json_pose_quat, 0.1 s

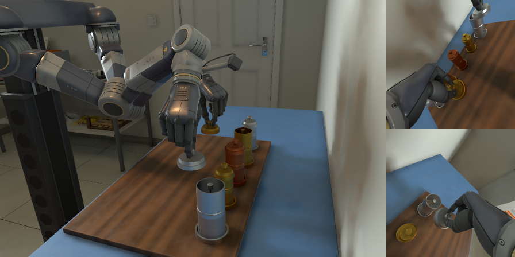R 601 -246 193, 0 0 -100, 12 -99 -1, 4, tips 15 32 124, 16 58 126, 6 44 68, -10 41 61, -22 40 55. L 556 45 153, -1 0 -100, -86 51 1, 3, tips 15 -33 125, 16 -59 126, 7 -44 69, -10 -41 60, -22 -40 55. Base. Camera 815 -764 458, -34 87 -36, 94 35 -5
{"right": {"position": [0.601, -0.246, 0.193], "rotation": [0.003, -0.998, -0.058, 0.001], "gripper": 0.004, "thumb": [0.015, 0.032, 0.124], "index": [0.016, 0.058, 0.126], "middle": [0.006, 0.044, 0.068], "ring": [-0.010, 0.041, 0.061], "little": [-0.022, 0.040, 0.055]}, "left": {"position": [0.556, 0.045, 0.153], "rotation": [0.003, 0.496, -0.868, -0.003], "gripper": 0.003, "thumb": [0.015, -0.033, 0.125], "index": [0.016, -0.059, 0.126], "middle": [0.007, -0.044, 0.069], "ring": [-0.010, -0.041, 0.060], "little": [-0.022, -0.040, 0.055]}, "base": [0.000, 0.000, 0.000]}

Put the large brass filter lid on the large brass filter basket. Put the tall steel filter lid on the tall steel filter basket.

{"right": {"position": [0.606, -0.249, 0.199], "rotation": [0.003, -0.991, -0.132, 0.002], "gripper": 0.000, "thumb": [0.016, 0.038, 0.123], "index": [0.017, 0.052, 0.124], "middle": [0.006, 0.044, 0.069], "little": [-0.021, 0.040, 0.055]}, "left": {"position": [0.602, 0.046, 0.175], "rotation": [0.000, 0.497, -0.868, -0.001], "gripper": 0.000, "thumb": [0.016, -0.039, 0.123], "index": [0.017, -0.053, 0.124], "ring": [-0.010, -0.041, 0.061]}}
